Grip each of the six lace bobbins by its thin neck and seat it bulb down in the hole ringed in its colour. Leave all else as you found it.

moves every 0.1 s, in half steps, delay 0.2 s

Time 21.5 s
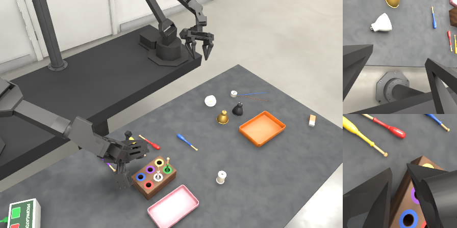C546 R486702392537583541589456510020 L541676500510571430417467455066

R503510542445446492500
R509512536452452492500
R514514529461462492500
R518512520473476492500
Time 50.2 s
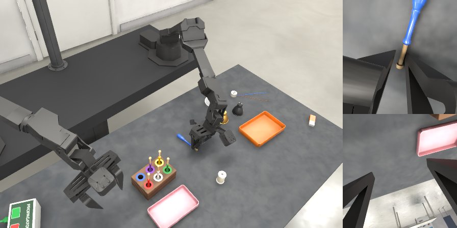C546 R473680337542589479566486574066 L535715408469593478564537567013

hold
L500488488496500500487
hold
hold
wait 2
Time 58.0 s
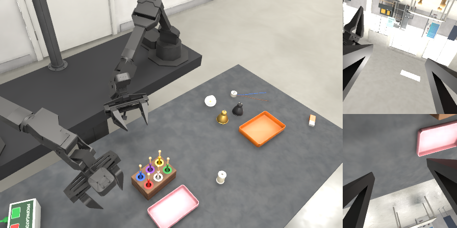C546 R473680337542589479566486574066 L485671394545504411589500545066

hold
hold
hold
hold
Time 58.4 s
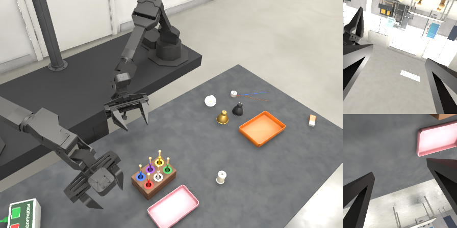C546 R473680337542589479566486574066 L485671394545504411589500545066

hold
hold
hold
hold
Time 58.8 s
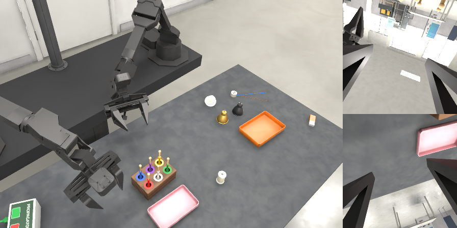C546 R473680337542589479566486574066 L485671394545504411589500545066

done
